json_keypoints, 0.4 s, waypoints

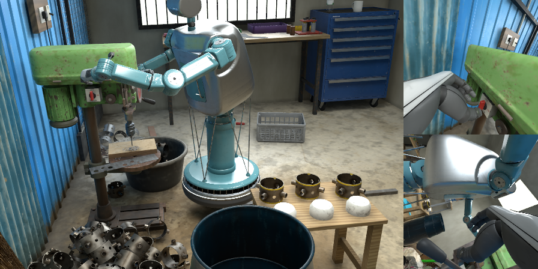R 283 -323 323, 46 73 -51, -30 67 68, 50, tips 15 14 124, 21 80 125, 4 80 126. L 665 -24 468, -45 -68 -58, -80 59 -7, 26, tips 15 -26 125, 21 -67 125, 4 -67 125. Base. Camera 1139 1700 897, -47 -79 -38, -85 52 -4
{"right": {"points": [227.7, -410.4, 384.7, 293.0, -346.6, 299.2, 272.2, -299.6, 347.4], "thumb": [15.1, 14.1, 124.4], "index": [21.1, 79.6, 124.9], "middle": [4.2, 79.5, 125.5]}, "left": {"points": [719.3, 57.5, 537.4, 647.0, -10.9, 466.5, 683.9, -38.1, 470.0], "thumb": [14.8, -26.3, 124.9], "index": [21.1, -67.3, 125.2], "middle": [4.2, -67.2, 125.3]}, "base": [0.0, 0.0, 0.000]}

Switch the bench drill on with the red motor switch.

{"right": {"points": [225.9, -407.6, 318.9, 292.4, -344.0, 234.2, 271.0, -297.0, 281.9], "thumb": [15.2, 13.9, 124.4], "index": [21.1, 80.0, 125.0], "middle": [4.1, 79.9, 125.1]}, "left": {"points": [717.3, 52.1, 477.7, 645.0, -16.3, 406.9, 681.9, -43.5, 410.3], "thumb": [14.9, -26.3, 124.9], "index": [21.0, -66.9, 125.3], "middle": [4.2, -66.9, 125.6]}, "base": [-0.1, 0.1, 0.000]}
